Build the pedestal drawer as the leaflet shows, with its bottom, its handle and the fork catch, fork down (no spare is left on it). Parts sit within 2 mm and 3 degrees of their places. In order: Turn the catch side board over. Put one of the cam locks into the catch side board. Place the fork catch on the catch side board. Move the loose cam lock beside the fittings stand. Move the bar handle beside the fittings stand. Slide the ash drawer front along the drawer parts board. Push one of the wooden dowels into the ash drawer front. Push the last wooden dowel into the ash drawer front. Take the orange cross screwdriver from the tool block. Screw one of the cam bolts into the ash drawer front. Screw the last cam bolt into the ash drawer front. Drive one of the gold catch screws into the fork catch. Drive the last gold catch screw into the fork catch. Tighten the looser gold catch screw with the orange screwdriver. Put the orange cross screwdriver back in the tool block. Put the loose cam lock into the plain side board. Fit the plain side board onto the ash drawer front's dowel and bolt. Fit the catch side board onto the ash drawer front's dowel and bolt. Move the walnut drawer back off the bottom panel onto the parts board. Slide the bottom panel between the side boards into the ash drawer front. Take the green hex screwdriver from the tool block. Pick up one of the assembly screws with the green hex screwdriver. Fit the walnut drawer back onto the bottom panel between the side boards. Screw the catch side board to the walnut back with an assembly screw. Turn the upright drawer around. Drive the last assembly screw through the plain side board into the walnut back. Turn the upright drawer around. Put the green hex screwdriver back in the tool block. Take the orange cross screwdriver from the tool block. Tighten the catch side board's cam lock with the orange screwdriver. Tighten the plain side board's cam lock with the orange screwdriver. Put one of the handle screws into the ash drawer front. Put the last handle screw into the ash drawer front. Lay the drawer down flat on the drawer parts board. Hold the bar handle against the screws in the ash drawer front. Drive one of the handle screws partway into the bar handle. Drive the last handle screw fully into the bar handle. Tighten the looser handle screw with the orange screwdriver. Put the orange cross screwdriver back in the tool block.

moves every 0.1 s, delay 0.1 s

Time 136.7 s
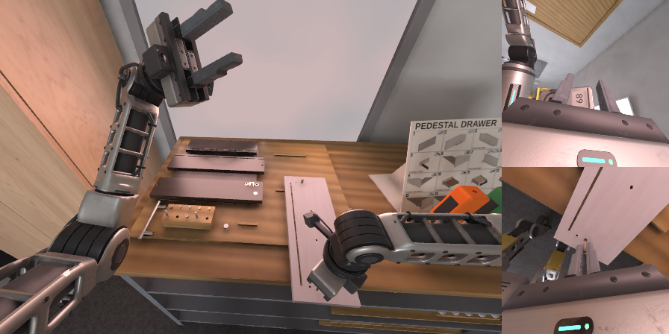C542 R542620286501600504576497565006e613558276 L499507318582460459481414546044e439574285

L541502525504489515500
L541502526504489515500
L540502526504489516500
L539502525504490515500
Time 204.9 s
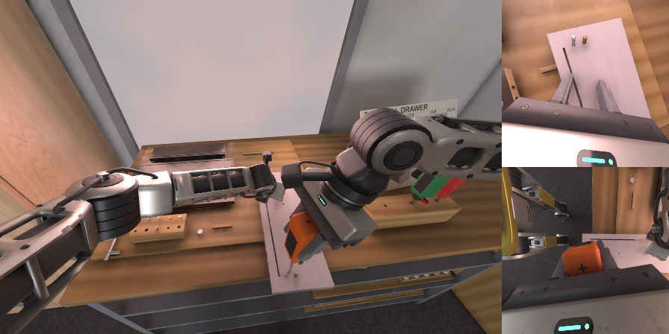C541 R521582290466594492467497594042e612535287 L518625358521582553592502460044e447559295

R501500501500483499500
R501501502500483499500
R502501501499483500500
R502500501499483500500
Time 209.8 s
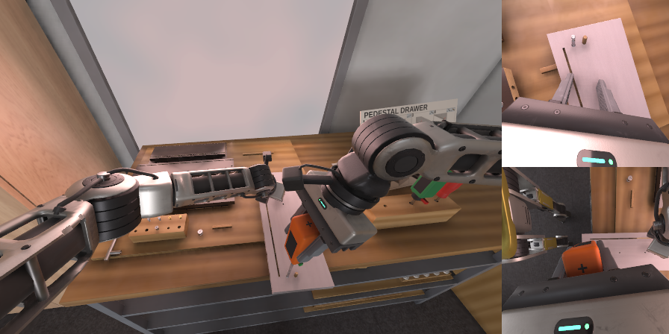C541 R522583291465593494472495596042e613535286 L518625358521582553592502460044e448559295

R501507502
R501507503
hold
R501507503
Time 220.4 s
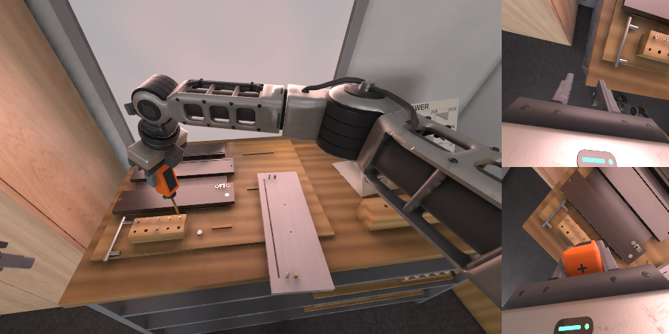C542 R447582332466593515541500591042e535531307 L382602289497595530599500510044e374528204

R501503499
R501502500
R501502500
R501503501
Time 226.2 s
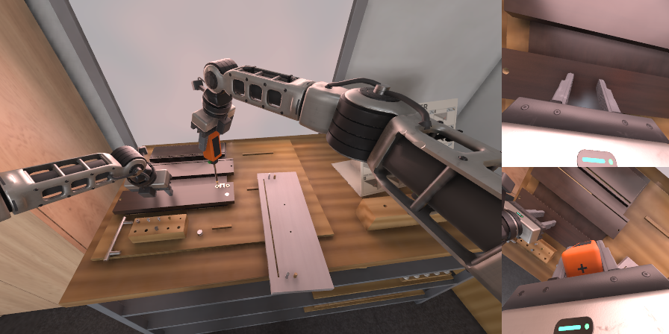C541 R470582367470593521556500583042e541533309 L427624357497593536600500507044e396550278

R498506502
R499506502
R500504502500501499500
R500503502499504499500
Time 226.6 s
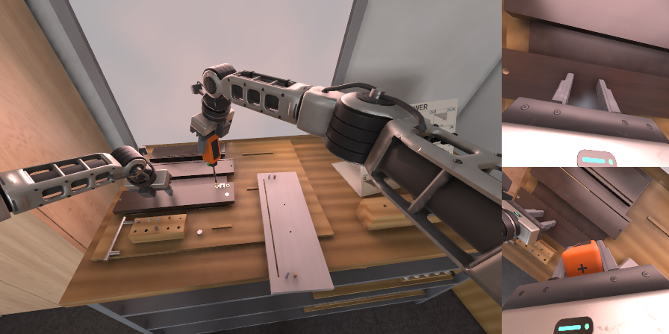C541 R469584367470593521556500583042e540534309 L427624357497593536600500507044e396550278

R500503503499507500500
R500503503500510500500
R500503503500513500500
R500503503499514500500
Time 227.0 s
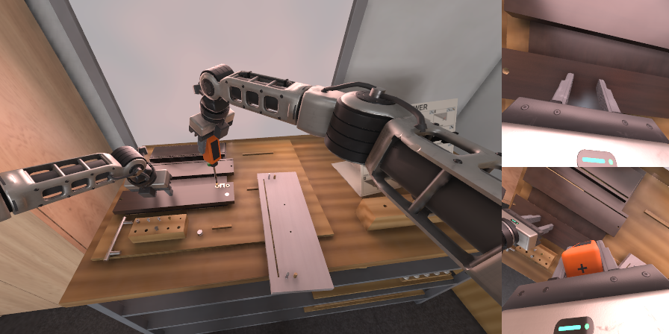C541 R470584367473593525566499575042e540534309 L427624357497593536600500507044e396550278

R499503503499514500500
R499503503500514500500
R500503503500514500500
R500503503500514500500
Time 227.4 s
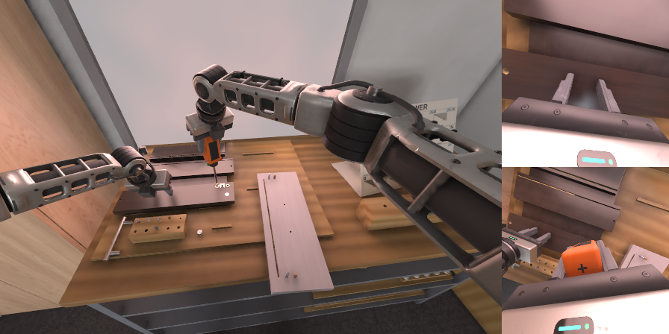C541 R470584368480593530583499556042e539533309 L427624357497593536600500507044e396550278

R499503503500514500500
R499503503499514501500e495496499
R500503503499514501500
R500503503500514500500
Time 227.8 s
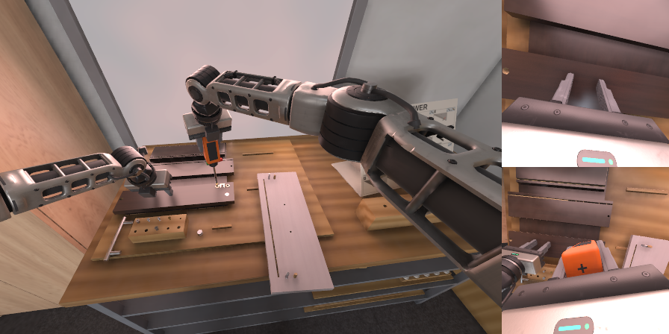C541 R471584368486593534592500540042e537532308 L427624357497593536600500507044e396550278

R500501503500513500500
R501501503500512500500
R500501502500510500500
R499501502500506500500
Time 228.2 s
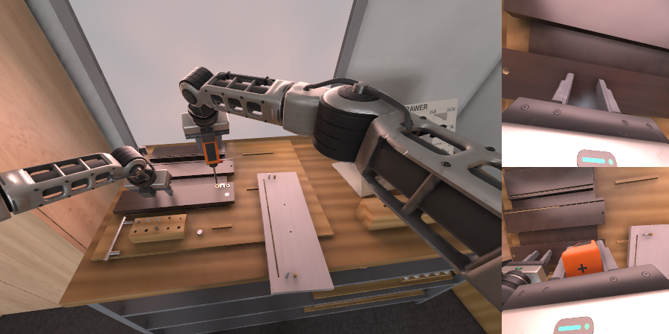C541 R471585368492593536598500521042e534531308 L427624357497593536600500507044e396550278

R499501503500503500500
hold
R499501502
hold
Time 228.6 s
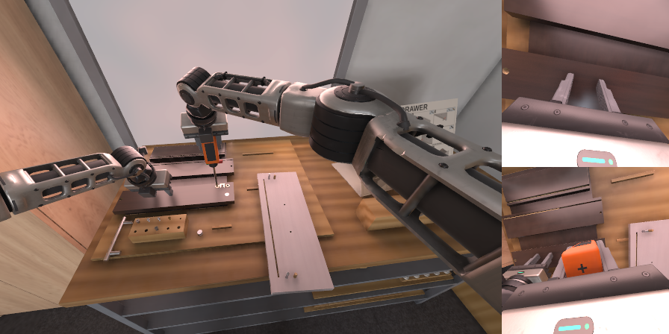C541 R471585368494593536599500517042e533531307 L427624357497593536600500507044e396550278

hold
hold
hold
R500502502
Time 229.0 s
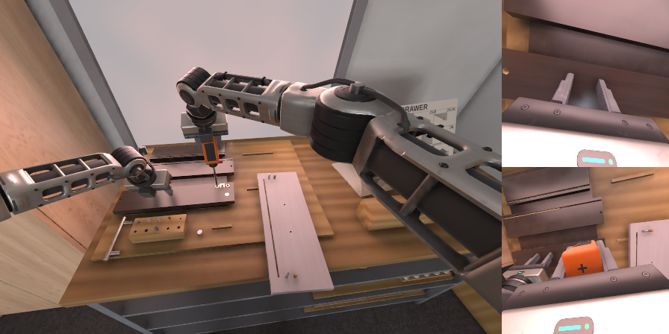C541 R471585368494593536598500517042e533531307 L427624357497593536600500507044e396550278

R500503501
R500504501
R499505501
hold
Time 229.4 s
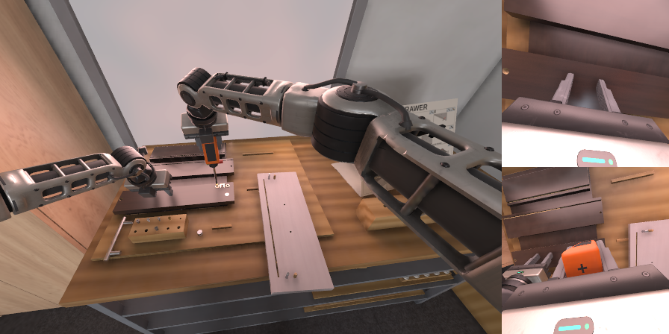C541 R471585368494593537599500517042e534531307 L427624357497593536600500507044e396550278

hold
R499506501
hold
hold
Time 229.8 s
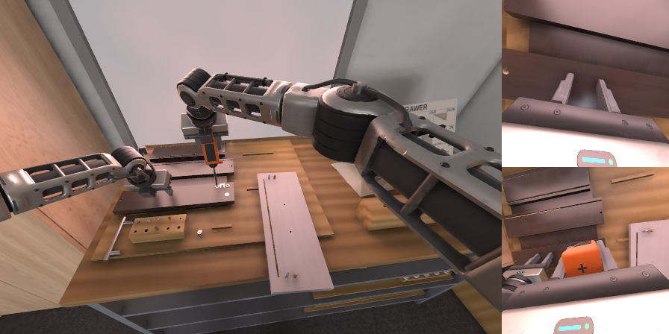C541 R471585368493593537598500517042e534531308 L427624357497593536600500507044e396550278

R501507502498500499500
hold
hold
hold
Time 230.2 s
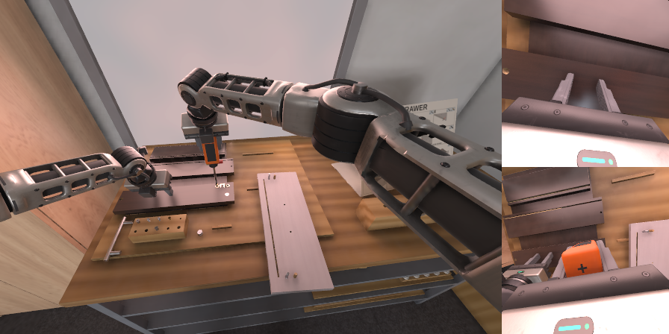C541 R471585368493593537598500517042e534531308 L427624357497593536600500507044e396550278

hold
R499508501
hold
hold
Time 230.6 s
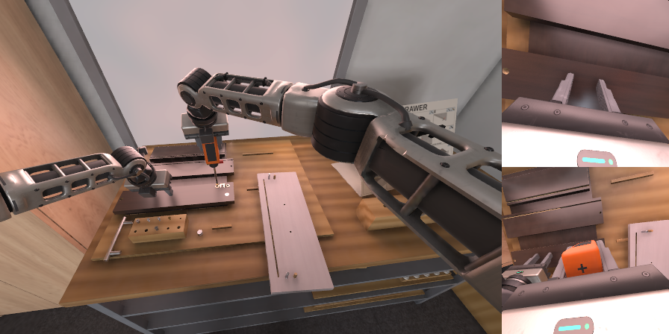C541 R471585368494593537598499517042e534531308 L427624357497593536600500507044e396550278

hold
R499507502
R499506503
R498505503
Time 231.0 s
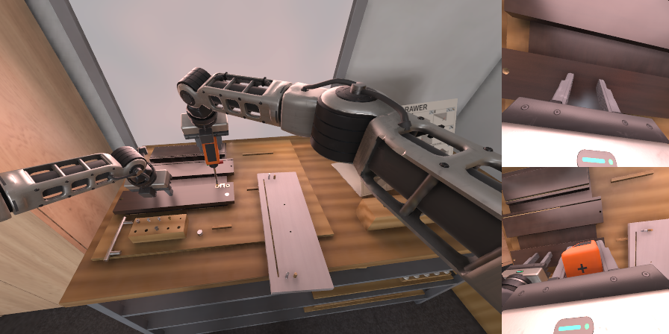C541 R471585368494593536598499517042e533531307 L427624357497593536600500507044e396550278

R498503502
R498501502
R498499503499498500500
R498498503500494500500
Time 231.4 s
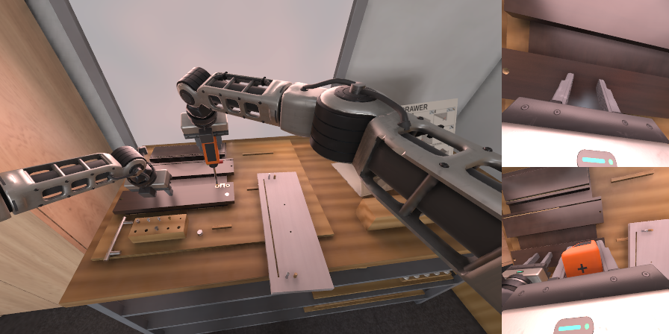C541 R471585368494593536598499518042e533531307 L427624357498593536600500507044e396550278

R498497502500490500500
R498498502500486500500
R497500502500483500500
R498502501499482500500
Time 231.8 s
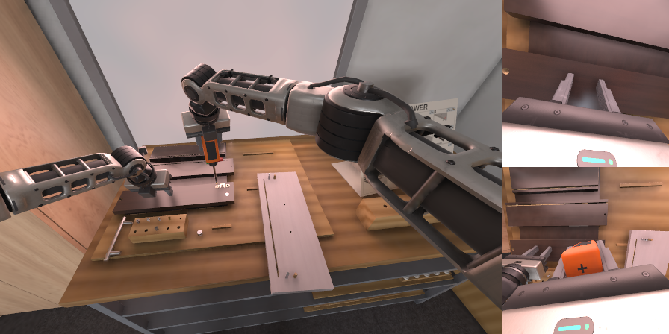C541 R471583368488593535594499535042e536531308 L427624357498593536600500507044e396550278

R498501501499483500500e508499502
R497501501500483500500
R498500501500482500500
R498501501500482500500
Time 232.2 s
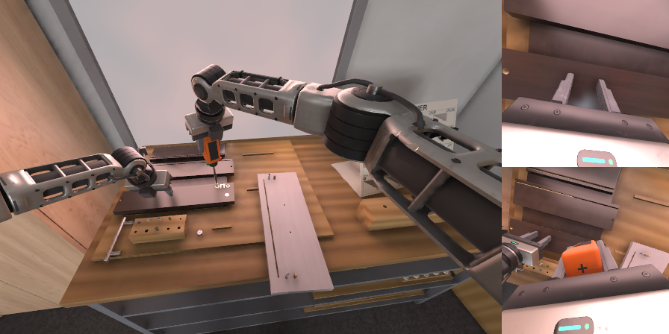C541 R470584367478593529579500561042e540533309 L427625357498593536600500507044e396550278

R498501501500483499500
R498502501499484499500
R498502501499485500500
R498502501500489500500
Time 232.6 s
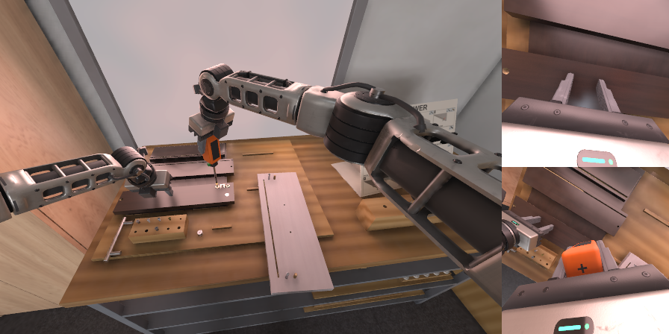C541 R469584367472593523563500577042e540534309 L427625357498593536600500507044e396550278

R499503502500494500500
R499503502500499500500
R499503502500504500500
R500502502500509500500
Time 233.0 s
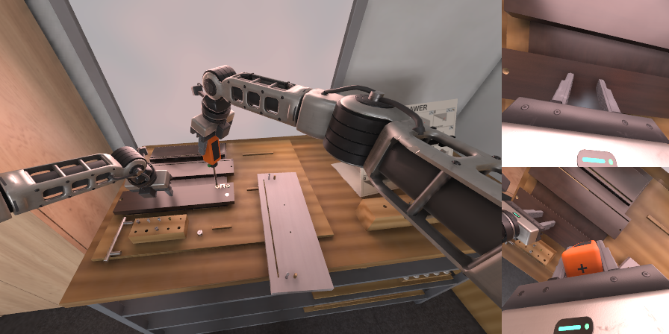C541 R469585367471593522559499581042e540535309 L427625357498593536600500507044e396550278

R500501503499511500500
R500501503499513500500
R500501503500514499500
R500501503500514500500e498494500 Le502506500
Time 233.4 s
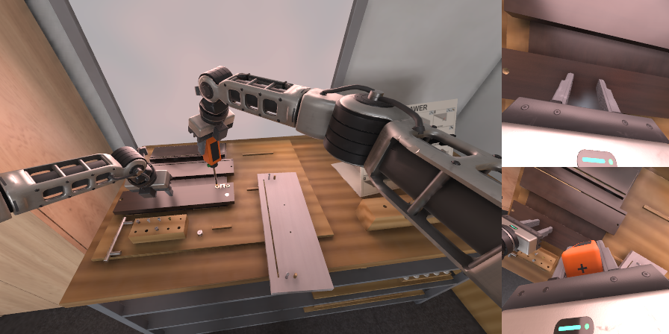C541 R470585367475593526572500570042e540534309 L427625357498593536600500507044e396550278

R500501503500513500500
R500501503500513500500
R500501503500514500500
R500501502500514500500
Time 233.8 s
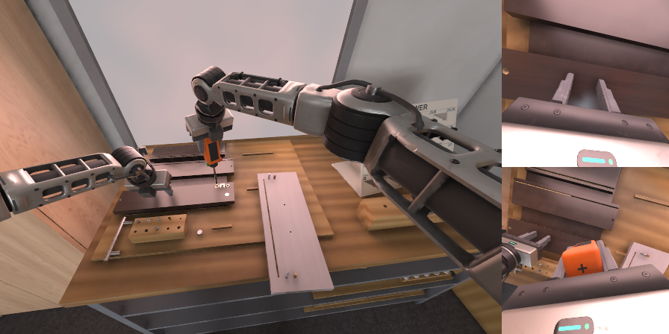C541 R470585368482593532586500551042e538532309 L427624357498593536600500507044e396550278

R500501502500514500500
R500501503499513500500
R500501503500513500500
R500501503500513500500
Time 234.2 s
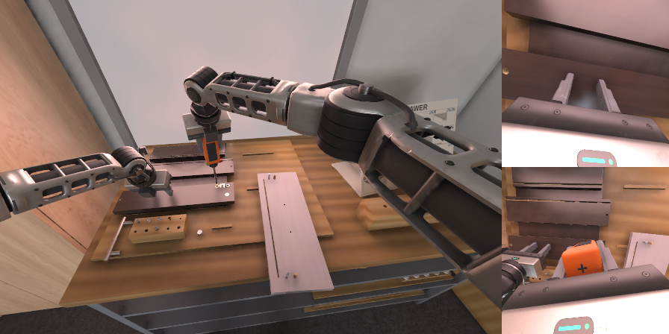C541 R471585368488593534594499535042e536532308 L427624357498593536600500507044e396550278

R500501503500513500500
R500502503500510500500
R500502503500506500500
hold
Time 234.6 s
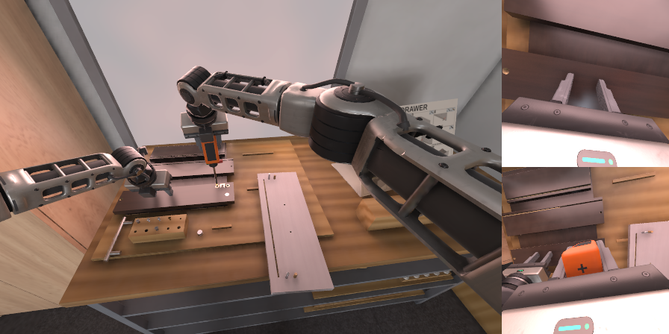C541 R471584368494593536598499519042e533531307 L427624357498593536600500507044e396550278

hold
hold
hold
R499503502
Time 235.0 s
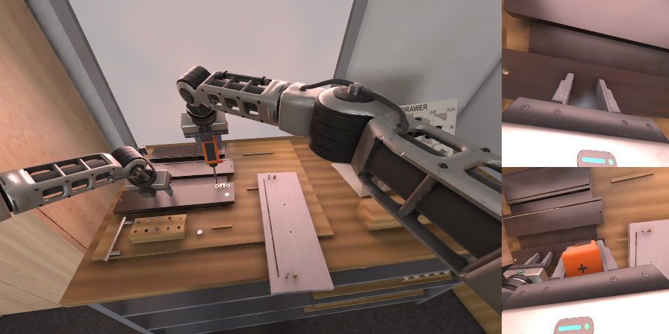C541 R471584368494593536598500518042e533531307 L427624357498593536600500507044e396550278

hold
R499504502
R500505502
R500505501
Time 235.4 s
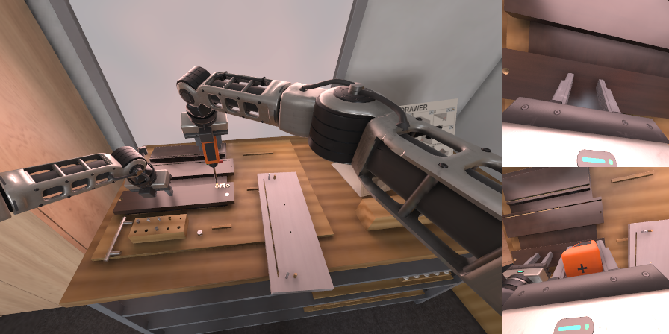C541 R471585368494593536598500518042e533532307 L427624357498593536600500507044e396550278

R500505501
R499505502
R499505502
R500506502
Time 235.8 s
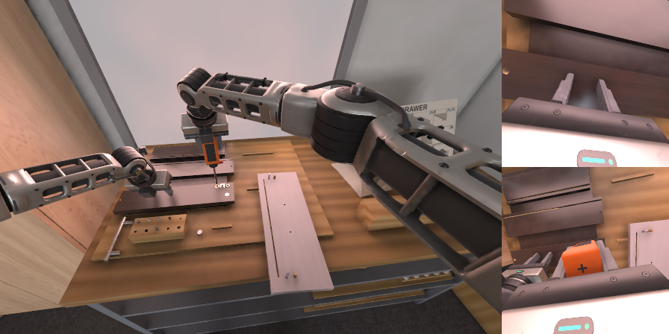C541 R471585368494593536598500518042e533532307 L427624357498593536600500507044e396550278

hold
hold
R499507502
hold
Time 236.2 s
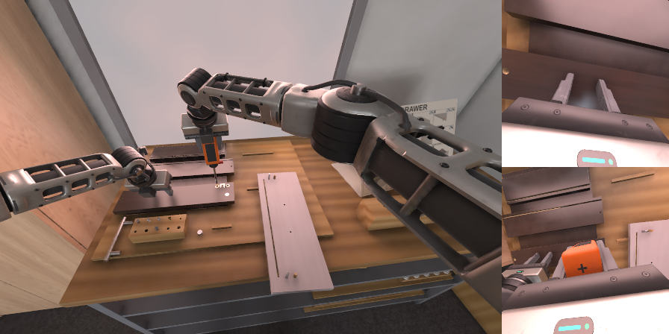C541 R471585368494593537598500518042e534532308 L427624357498593536600500507044e396550278

hold
R500507502
hold
hold
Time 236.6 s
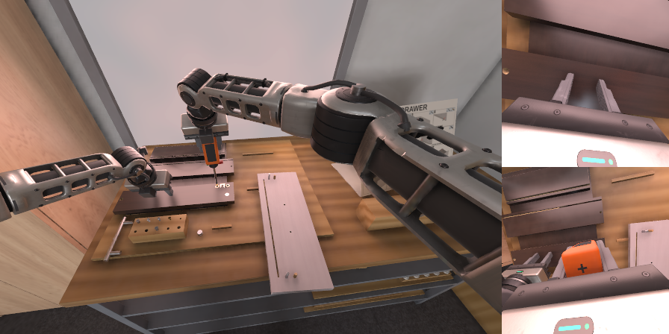C541 R471585368494593537598500518042e534532308 L427624357498593536600500507044e396550278

hold
hold
hold
hold
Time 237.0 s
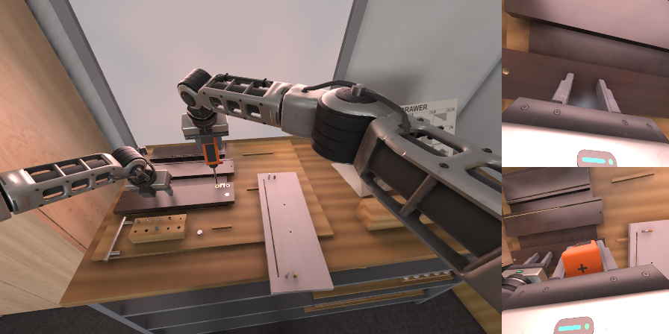C541 R471585368494593537598500518042e534532308 L427624357497593536600500507044e396550278

hold
hold
hold
hold
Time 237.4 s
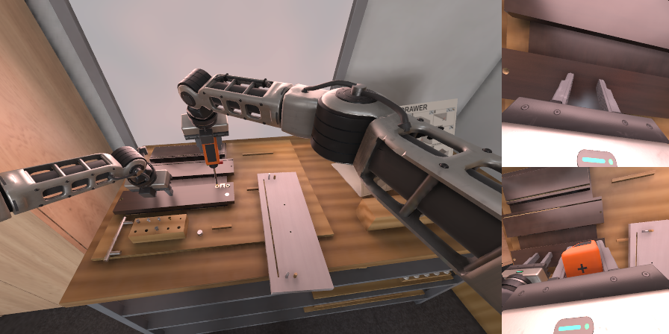C541 R471585368494593537598500518042e534532308 L427624357497593536600500507044e396550278

hold
hold
hold
hold
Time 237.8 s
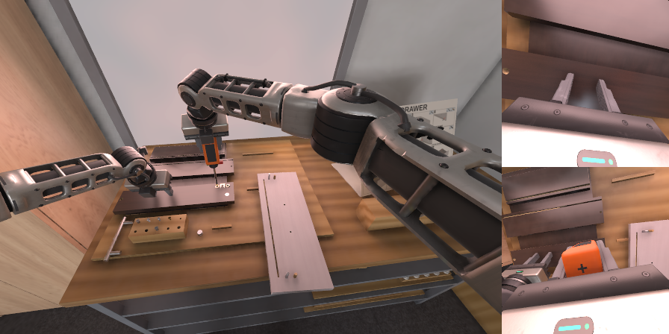C541 R471585368494593537598500518042e534532308 L427624357497593536600500507044e396550278

hold
hold
hold
hold
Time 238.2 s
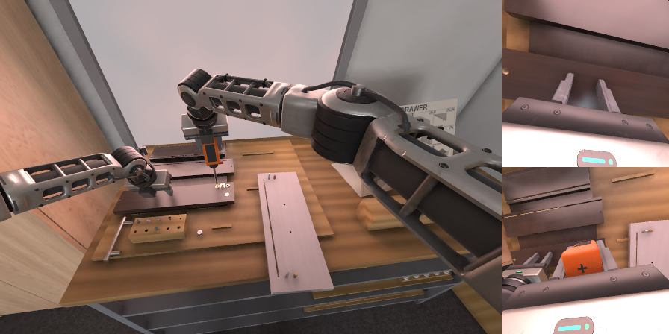C541 R471585368494593537598500518042e534532308 L427624357498593536600500507044e396550278

hold
hold
hold
hold
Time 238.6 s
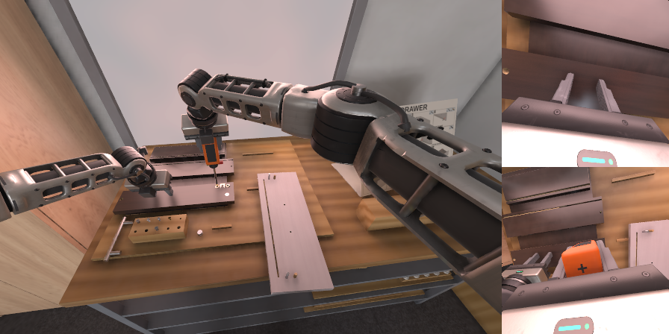C541 R471585368494593537598500518042e534532308 L427624357498593536600500507044e396550278

hold
hold
hold
hold
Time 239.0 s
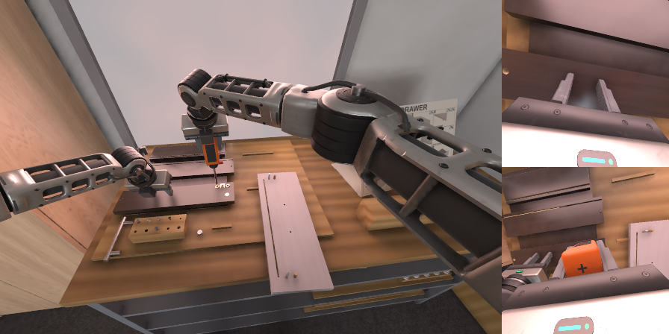C541 R471585368494593537598500518042e534532308 L427624357498593536600500507044e396550278

hold
hold
hold
hold
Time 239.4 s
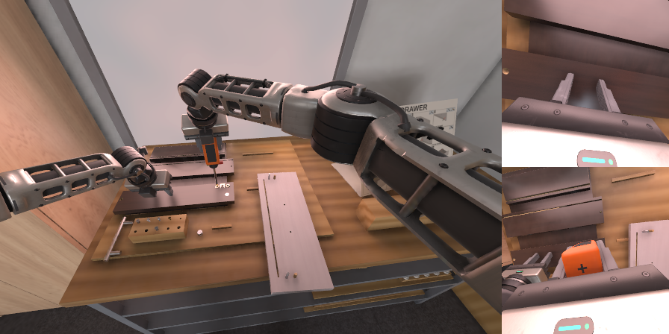C541 R471585368494593537598500518042e534532308 L427624357498593536600500507044e396550278

hold
hold
hold
hold
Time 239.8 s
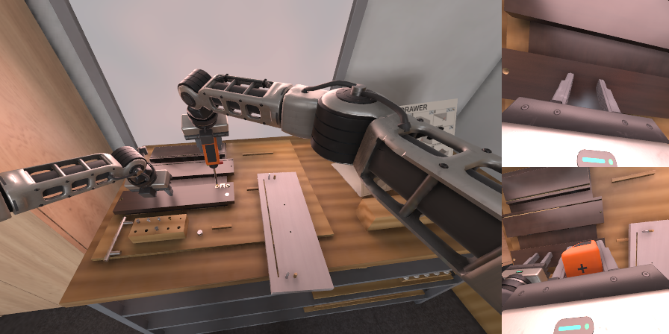C541 R471585368494593537598500518042e534532308 L427624357498593536600500507044e396550278

hold
hold
hold
hold
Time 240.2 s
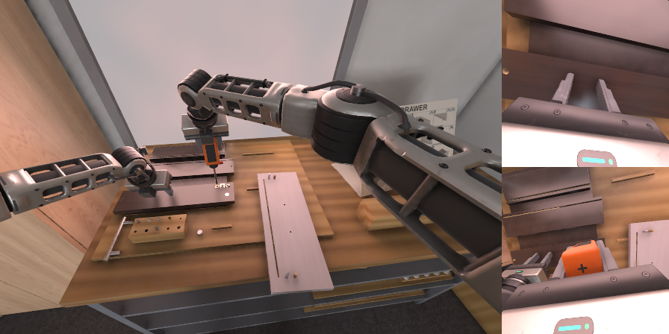C541 R471585368494593537598500518042e534532307 L427624357498593536600500507044e396550278

hold
hold
hold
hold
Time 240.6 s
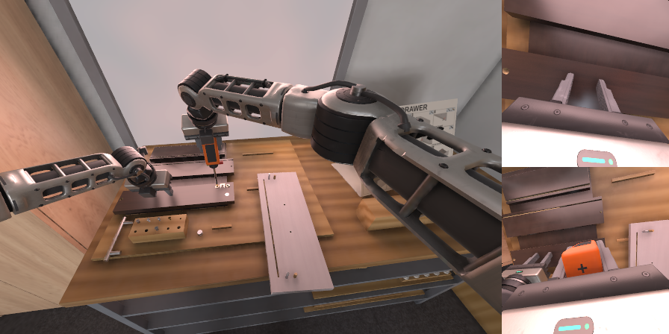C541 R471585368494593537598500518042e534532307 L427624357498593536600500507044e396550278

hold
hold
hold
hold
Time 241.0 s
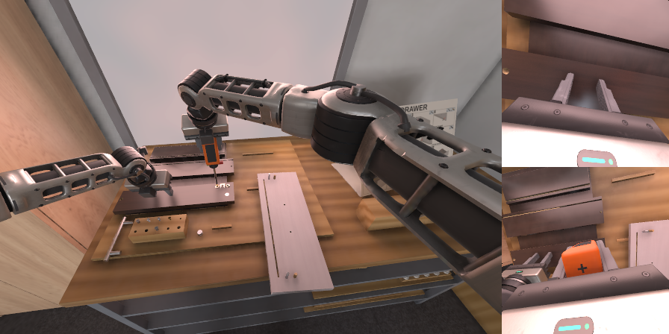C541 R471585368494593537598500518042e534532307 L427624357498593536600500507044e396550278

hold
hold
hold
hold
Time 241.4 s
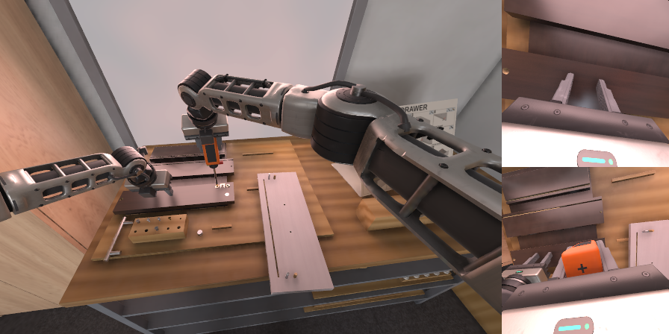C541 R471585368494593537598500518042e534532307 L427624357498593536600500507044e396550278

hold
hold
hold
hold
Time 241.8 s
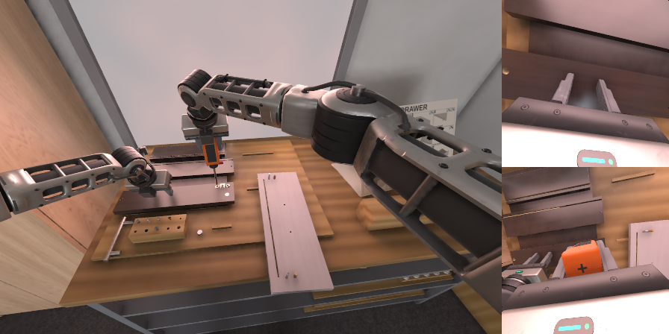C541 R471585368494593537598500518042e534532307 L427624357498593536600500507044e396550278

hold
hold
hold
hold
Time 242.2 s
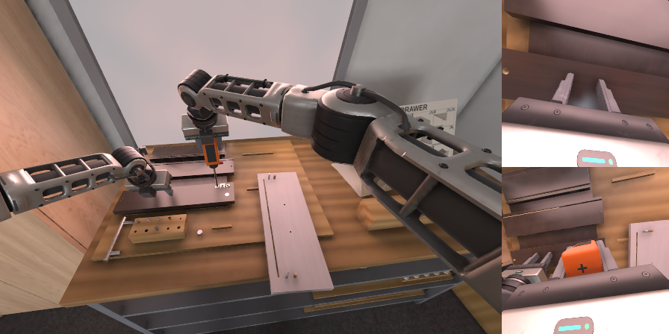C541 R471585368494593537598500518042e534532307 L427624357498593536600500507044e396550278

hold
hold
hold
hold
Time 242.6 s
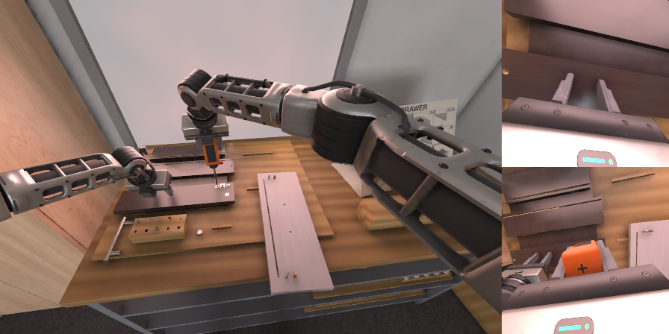C541 R471585368494593537598500518042e534532307 L427624357498593536600500507044e396550278

hold
hold
hold
hold
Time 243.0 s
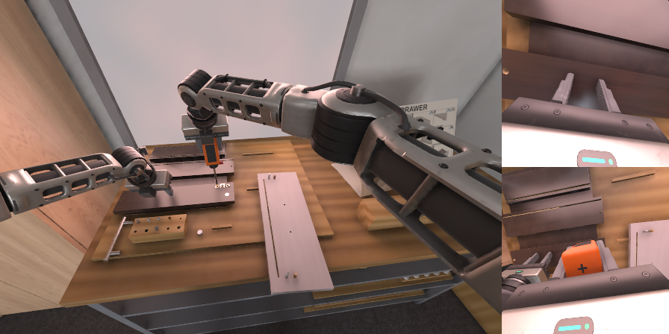C541 R471585368494593537598500518042e534532307 L427624357498593536600500507044e396550278

hold
hold
hold
hold
